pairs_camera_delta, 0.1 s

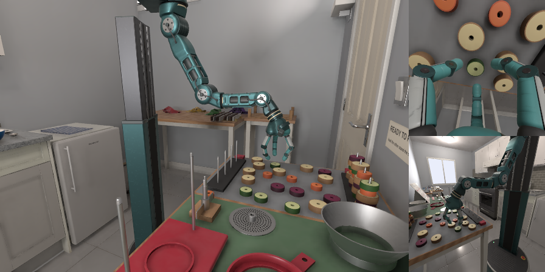R 302 83 917, 1 97 24, -75 -15 64, 56, tips 0 -36 152, 31 18 152, -31 18 152. Base. Camera 1231, -2 -97 -25

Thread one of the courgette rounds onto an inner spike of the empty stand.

position x=+5 y=+15 z=+20 rotation rx=+0.3 ry=-3.8 rz=-1.3 grip=+1 thumb thumb_x=+0 thumb_y=+0 thumb_z=+0 index index_x=+0 index_y=+0 index_z=+0 middle middle_x=+0 middle_y=+0 middle_z=+0
